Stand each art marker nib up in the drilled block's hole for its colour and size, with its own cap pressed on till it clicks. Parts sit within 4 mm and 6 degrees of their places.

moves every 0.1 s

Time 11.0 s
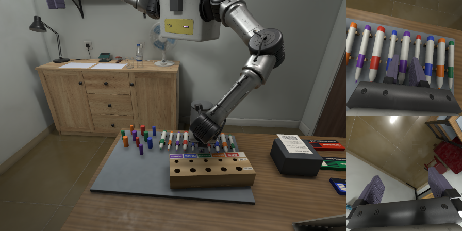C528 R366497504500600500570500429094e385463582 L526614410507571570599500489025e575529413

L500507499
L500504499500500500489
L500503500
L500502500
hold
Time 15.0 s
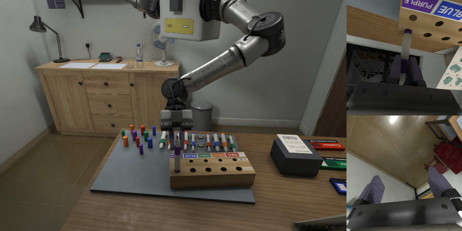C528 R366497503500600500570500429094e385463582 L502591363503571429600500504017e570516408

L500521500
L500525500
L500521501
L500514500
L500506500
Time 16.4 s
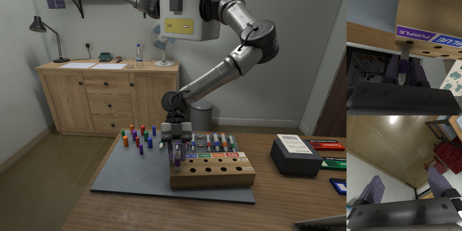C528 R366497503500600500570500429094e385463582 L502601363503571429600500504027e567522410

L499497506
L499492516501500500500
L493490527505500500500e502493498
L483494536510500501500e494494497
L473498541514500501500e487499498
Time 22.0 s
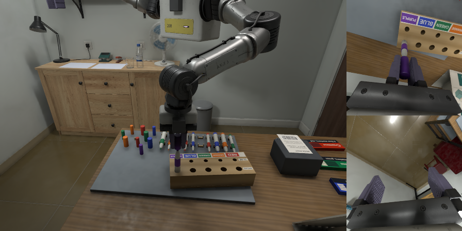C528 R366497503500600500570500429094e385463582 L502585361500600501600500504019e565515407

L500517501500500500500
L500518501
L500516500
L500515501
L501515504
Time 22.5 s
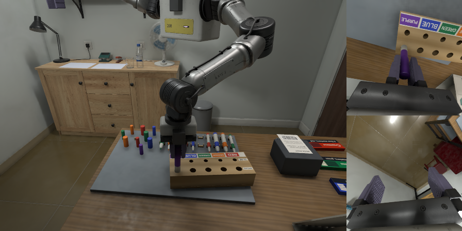C528 R366497503500600500570500429094e385463582 L502593361500600500600500504019e562519408

L502516506
L503519507
hold
hold
hold
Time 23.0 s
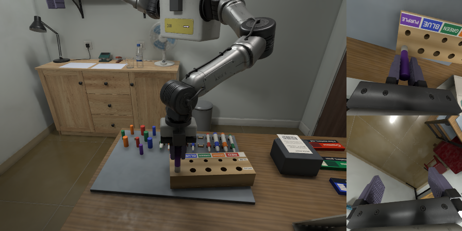C528 R366497503500600500570500429094e385463582 L502594361499600500600501504019e563519408

L501507504
L500500501501500499510
L500499500501500499506
hold
hold
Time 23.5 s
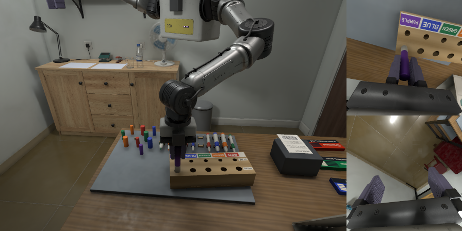C528 R366497503500600500570500429094e385463582 L502593361500600500600500504023e562519408

hold
hold
L500498500500500500509
L500487500
L500474500e509485498
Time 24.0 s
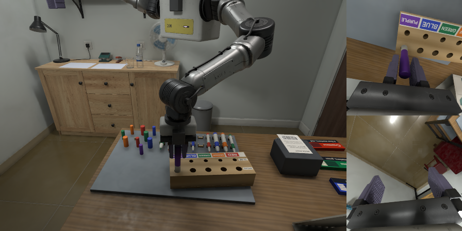C528 R366497503500600500570500429094e385463582 L502591361500600501600500504029e563518408

L502461503504501500500e509480496
L507456508509502500500e512480497
L517465520512502500500
L527482532513502500488
L533501539514503500500
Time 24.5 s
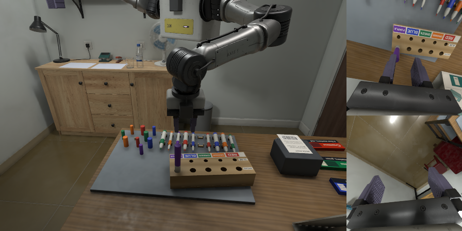C528 R366497503500600500570500429094e385463582 L508574369500599515600499501034e573510408

L533515539515503500500
L531524537515502499500
L530528536515502499500
L529531535514503500500
L529531534514503500500e515506507
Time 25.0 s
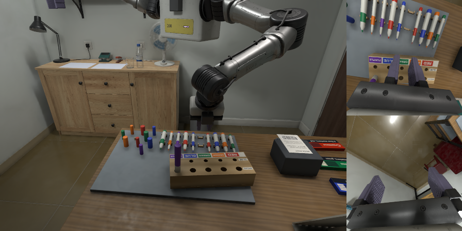C528 R366497503500600500570500429094e385463582 L525586388503591540600499496022e587513412

L528532533514503500500
L526533531514503500500
L525535530514502499500
L523534528512502499500
L517530520508502500500
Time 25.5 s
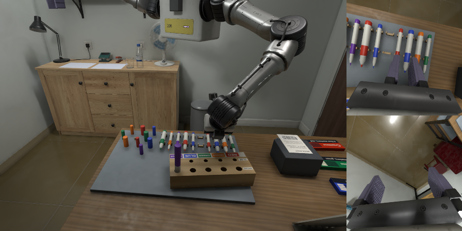C528 R366497503500600500570500429094e385463582 L539604405506579562600500491022e590520415

L511524512
L505513504501500500500
L501504501
hold
L500500500
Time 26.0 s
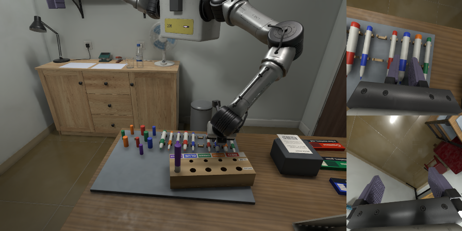C528 R366497503500600500570500429094e385463582 L542610408506576564600500490022e590523416

L500501500
L500507500
L500512500
L500513500
L500511500
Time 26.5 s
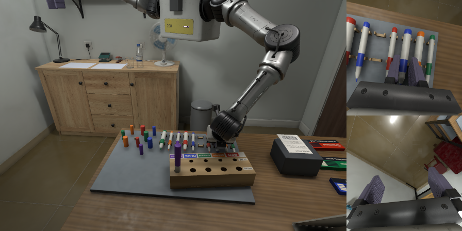C528 R366497503500600500570500429094e385463582 L542615408506576564600500490022e588525416

L500507500
L500505500499500500492
hold
L500502500
hold
hold
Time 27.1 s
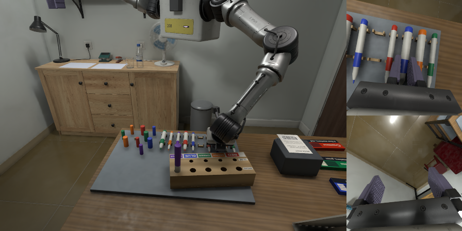C528 R366497503500600500570500429094e385463582 L542616408506577564600500490017e587527416

hold
L500499500
L500488499498500500500
L499476497494500500500e513480498
L497472494488499500500
L495475491483498500500
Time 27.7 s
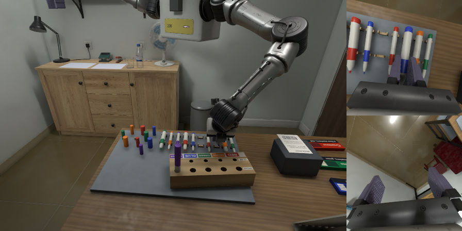C528 R366497503500600500570500429094e385463582 L541607406506584553600499491017e592520416

L493479488481498501500
L491480486481499501500
L490481483481499500500
L489482482480499500500
L488484481480499501500
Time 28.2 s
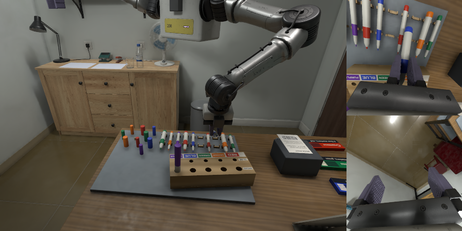C528 R366497503500600500570500429094e385463582 L536597398504598519600497494017e599512417

L488485481480498501500
L488486480481498500500
L487486479481499500500
L486487478480499500500
L486487478480499501500
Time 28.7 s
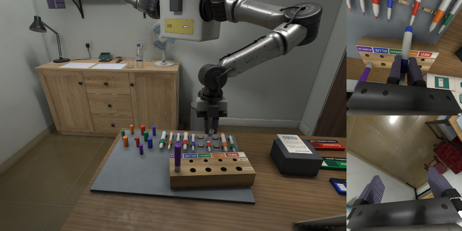C528 R366497503500600500570500429094e385463582 L529590386503599483600497498017e599510417

L486488478480499501500
L486489478480499500500
L485489477480499500500
L485490477480498501500e488504495
L486492477480498501500e485504494
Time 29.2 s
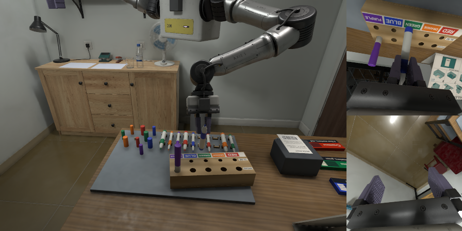C528 R366497503500600500570500429094e385463582 L521584374502586449600498502017e594512415

L486493477480499500500
L485496477480499500500
L485502478481499500500
L489511484486499500500
L493518490492499500500
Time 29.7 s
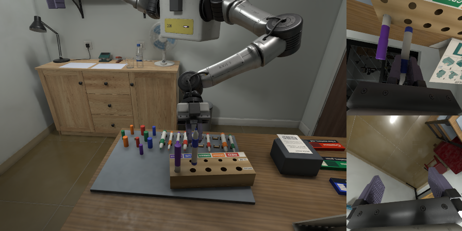C528 R366497503500600500570500429094e385463582 L514585364503566425600500504017e585517412

L497514495496500500500
hold
hold
hold
L501501500500500501500
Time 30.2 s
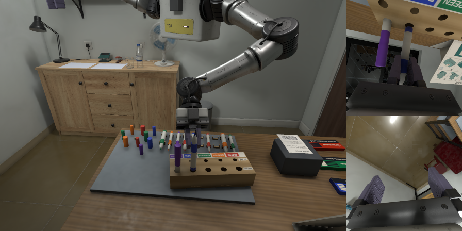C528 R366497503500600500570500429094e385463582 L514588363503564424600500504017e583520412

L501504501
L501509501
L500514500
L500521500
L500526501
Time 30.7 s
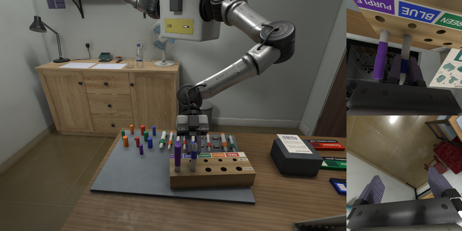C528 R366497503500600500570500429094e385463582 L514595363503564423600501504017e582523413

L500522501e491508500
L500514500
L500505499
hold
hold
hold
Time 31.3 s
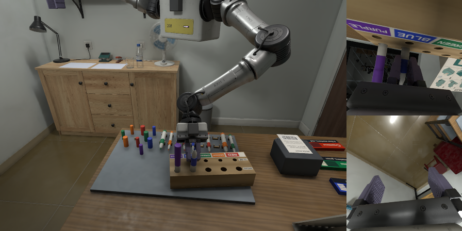C528 R366497503500600500570500429094e385463582 L514601363502564424600501504017e579525413

L500500500500500500510
hold
hold
hold
L499499502
L498494512501500500500
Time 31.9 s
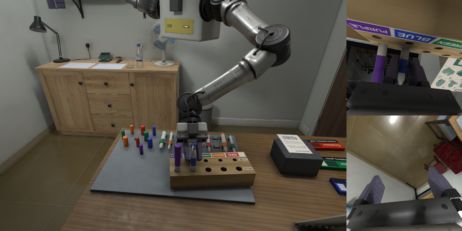C528 R366497503500600500570500429094e385463582 L514600363502564424600501504027e579525413

L496489522503500500500
L489491529509500500500
L481497532515500501500
L474502532518500501500
L472504531519500501507e481500495
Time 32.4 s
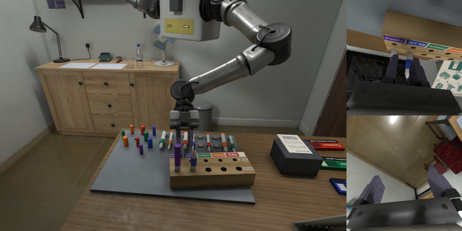C528 R366497503500600500570500429094e385463582 L507598378502578437600501504027e578524412

L472505529519500501500
L472505527518500501500
L472507527518500501500
L471507528519500500500
L471508527519500500500
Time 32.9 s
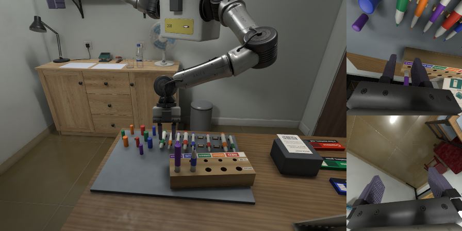C528 R366497503500600500570500429094e385463582 L492601394501595468600500504034e567527411

L471508527519500501500
L471510527518500501500e474508501
L473512525517500501500
L478514519512500501500
L485516513507500501500
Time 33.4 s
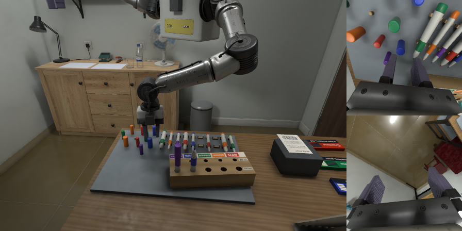C528 R366497503500600500570500429094e385463582 L477607407500600498600500504034e554532413

L493511507
L498504502
hold
hold
L500509500500500499500
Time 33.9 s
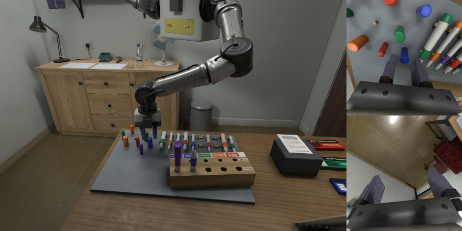C528 R366497503500600500570500429094e385463582 L475610409500600500600500504034e552534413

L500518500
L500522501
L500520500500500500478
L501514500
L500506499
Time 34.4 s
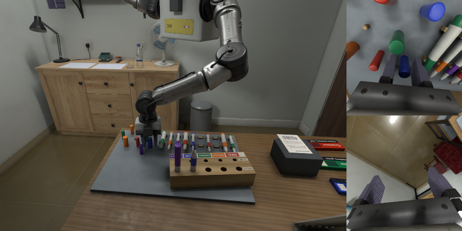C528 R366497503500600500570500429094e385463582 L475619409501600500600499504034e549539416

L500502500
hold
hold
L500498500
L501487499
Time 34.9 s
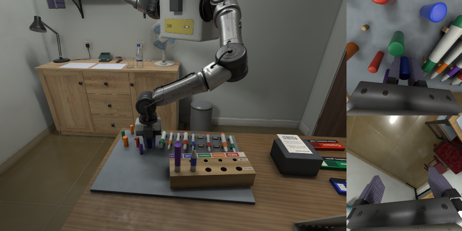C528 R366497503500600500570500429094e385463582 L475619409501600500600499504019e549539416

L502475497
L508464489e514479490
L514459482500500500490e520473488
L521462474
L525467470
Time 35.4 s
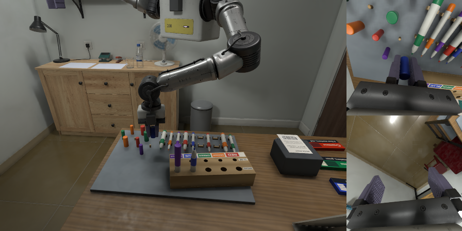C528 R366497503500600500570500429094e385463582 L481602402500600500600500504019e558529411

L528472467
L529474465
L530477463
L531480463
L531482463
